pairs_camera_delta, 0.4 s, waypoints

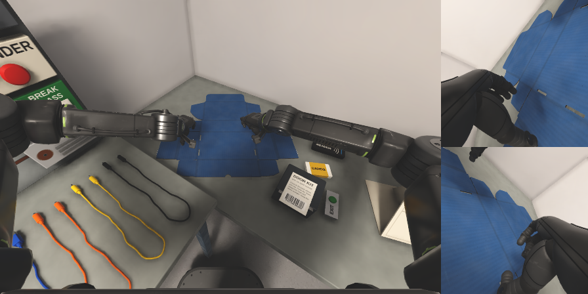R 108 -56 657, -3 47 88, -52 -76 39, 28, tips 13 11 91, 13 66 91, 5 37 62, -9 34 55, -18 33 50. L -125 -47 643, -14 44 88, -35 81 -46, 66, tips 13 0 105, 18 -79 106, 3 -78 105, -10 -79 102, -24 -80 90. Base. Head 0 50. Camera 545, 0 -64 -77

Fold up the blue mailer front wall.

R: position x=-70 y=+75 z=-50 rotation rx=-2.3 ry=-6.9 rz=-4.9 grip=+1 thumb thumb_x=+0 thumb_y=+0 thumb_z=+0 index index_x=+0 index_y=+1 index_z=+0 middle middle_x=+0 middle_y=+0 middle_z=+1 ring ring_x=+0 ring_y=+0 ring_z=+1 little little_x=+0 little_y=+0 little_z=+0 | L: position x=+40 y=-15 z=+13 rotation rx=-1.4 ry=+10.7 rz=+16.9 thumb thumb_x=+0 thumb_y=+0 thumb_z=+0 index index_x=+0 index_y=+0 index_z=+0 middle middle_x=+0 middle_y=+0 middle_z=+0 ring ring_x=+0 ring_y=+0 ring_z=+0 little little_x=+0 little_y=+1 little_z=+0 | base forward=+0 left=+0 turn_left=+0.0
